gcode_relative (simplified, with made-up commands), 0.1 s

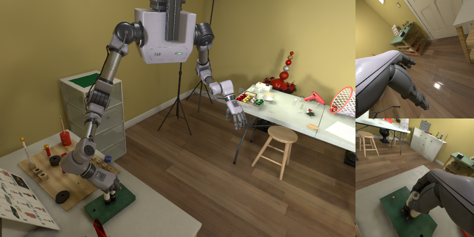R 441 -390 119, -21 18 -96, 56 83 3, 16, tips 14 30 124, 22 61 125, 5 61 125, -12 43 55, -28 40 51. L 306 345 240, 10 12 -99, -99 6 -9, 96, tips 15 12 123, 26 -105 124, 5 -106 125, -16 -106 122, -40 -102 103. Base. Camera 1152 -432 898, -77 37 -51, 39 92 7

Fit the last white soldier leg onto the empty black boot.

T1 G91 G1 X0.0 Y0.2 Z-4.1 A0.0 B0.0 C0.0 S1.8
